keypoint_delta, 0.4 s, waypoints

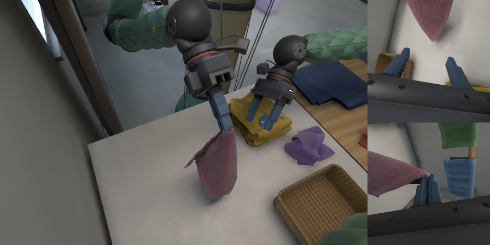R 89 344 229, 35 53 -77, 22 -85 -48, 2. L 230 507 346, -34 66 -66, -34 57 75, 70. Base. Camera 716, 2 83 56, 100 -2 0

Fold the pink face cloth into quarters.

R500501500501496498499503502 L499500500502501500502499500
